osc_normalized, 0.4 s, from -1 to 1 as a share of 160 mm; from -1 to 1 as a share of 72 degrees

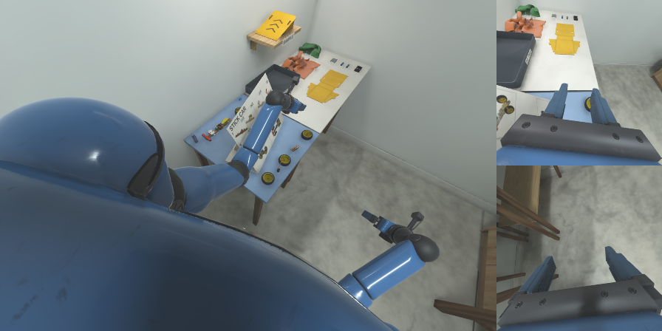R 511 -361 816, 54 13 -83, 2 -99 -14, 94. L 779 165 1014, 80 -25 -54, -32 -95 -3, 44. Base. Camera 88 34 1556, 43 26 -86, 52 -86 0

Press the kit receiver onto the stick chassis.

[0.000, 0.000, 0.000, 0.000, 0.000, 0.000, -1.00, -0.318, -0.195, -0.472, -0.002, 0.018, -0.020, 0.07, 0.000, 0.000, 0.000]
